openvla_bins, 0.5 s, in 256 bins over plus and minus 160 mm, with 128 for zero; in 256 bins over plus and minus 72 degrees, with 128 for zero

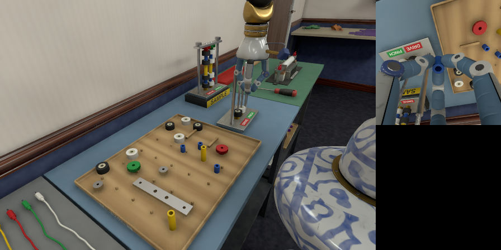R 184 -113 649, 3 85 52, -99 11 -12, 11, tips 0 -14 146, 12 6 146, -11 6 146. Base. Camera 1220, -4 -85 -52

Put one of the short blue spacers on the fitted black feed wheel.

127 43 155 127 110 118 0 128 128 128 128 128 128 128 128 128 128 128 128
